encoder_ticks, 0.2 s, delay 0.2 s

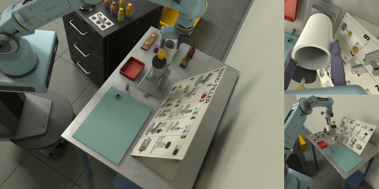R joints -8 52 -22 49 -13 99 46, 724 -3 1035, 0 0 -100, 100 9 0, 54. Torso joints 500. Base. Camera 480 -621 1689, 13 50 -86, 99 -2 14
1956,2637,1796,2600,1901,3171,2574,54,500,0,0,2048

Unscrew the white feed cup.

1986,2598,1935,2657,1817,3122,2070,44,500,0,0,2048
